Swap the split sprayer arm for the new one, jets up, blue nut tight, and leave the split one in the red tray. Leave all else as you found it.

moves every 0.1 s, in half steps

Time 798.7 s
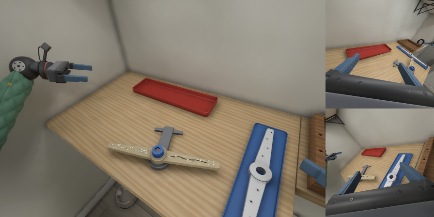C540 R570573290475531592594530516110e563626137 L419568395594528521524492403110e315622293

R499498498 L499496498
R501496497 L501498497
R501490497e503494505 Le504496500
R501484497e501486506 Le504492495
R499478498e501480506 L498498496e505488493
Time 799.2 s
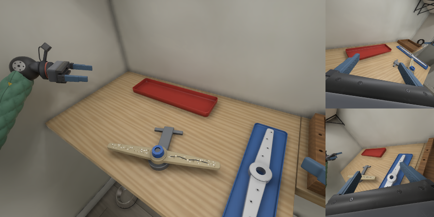C540 R570572290475532591594530516110e563624137 L419568395594528521524492403110e315621292

R498474496e501476506 Le508484489
R498468496e501470506 Le508480489
R501464497e501466506 Le508478486
R501460497e501462506 Le508476486
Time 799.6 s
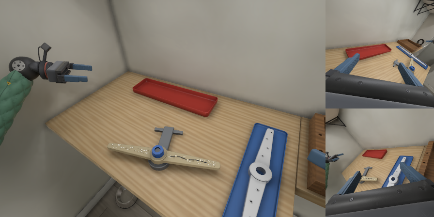C540 R570565290475532591594530516110e563618137 L419569395594528520524492403110e316617288

R501458497e503460505 Le508472486
R499458498e503460505 Le508472486
R499458498e502460508 Le508472486
R499458498e501460506 Le508472486
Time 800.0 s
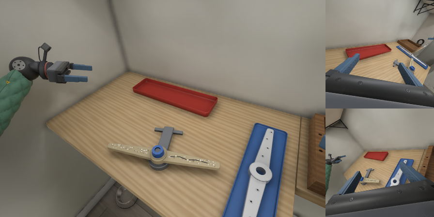C540 R570558290475532591594530516110e563609137 L419569395594528520524492403110e317612284

R501458497e501460506 Le509470488
R501464497e501466506 L499496498e509474491
R499468498e501470506 Le508478493
R499470498e503474505 Le509480495
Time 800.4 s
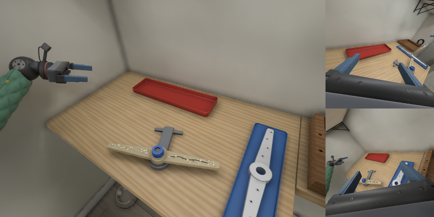C540 R570549290475532591594530516110e563601137 L419569395594528520524492403110e318606280

R498476496e503480505 Le508486498
R498484496e501488506 L499496498
hold
hold
